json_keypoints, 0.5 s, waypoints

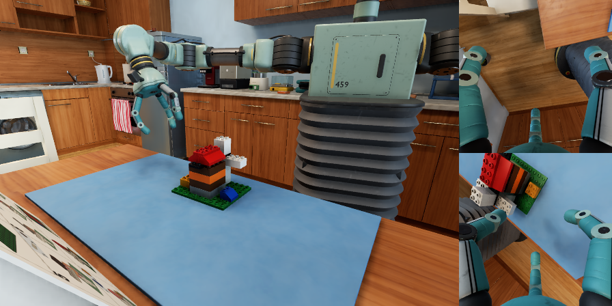R 360 -492 916, 11 44 -89, -21 -87 -45, 93, tips 0 -55 147, 47 27 147, -47 27 147. L 496 300 1010, 0 0 -100, 0 -100 0, 142, tips 0 82 147, 71 -41 147, -71 -41 147. Base. Camera 945 -98 1050, -90 -32 -31, -34 94 0
{"right": {"points": [346.9, -545.0, 1023.0, 371.7, -443.2, 941.7, 347.8, -540.8, 890.4], "thumb": [0.0, -54.9, 146.7], "index": [46.9, 27.3, 147.0], "middle": [-46.9, 26.9, 146.8]}, "left": {"points": [496.5, 299.9, 1130.2, 496.3, 218.9, 1010.1, 496.3, 381.0, 1010.2], "thumb": [0.0, 82.0, 146.6], "index": [71.1, -41.1, 146.5], "middle": [-71.1, -41.0, 146.5]}, "base": [0.0, 0.0, 0.000]}

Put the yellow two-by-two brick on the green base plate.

{"done": true}
